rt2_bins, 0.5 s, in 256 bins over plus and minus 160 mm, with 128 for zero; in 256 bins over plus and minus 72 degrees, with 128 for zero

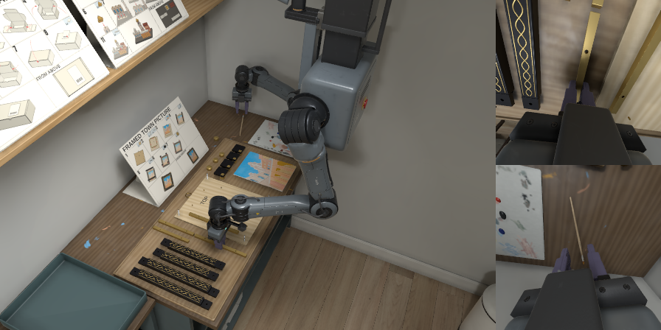R 534 -399 92, 0 1 -100, 94 34 0, 35. L 267 344 21, 0 0 -100, 0 -100 0, 12. Base. Camera -240 1229 1370, 30 -67 -68, -90 -43 2

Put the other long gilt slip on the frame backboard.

0 128 128 128 128 128 128 160 129 127 153 128 128 128 255 128 128 128
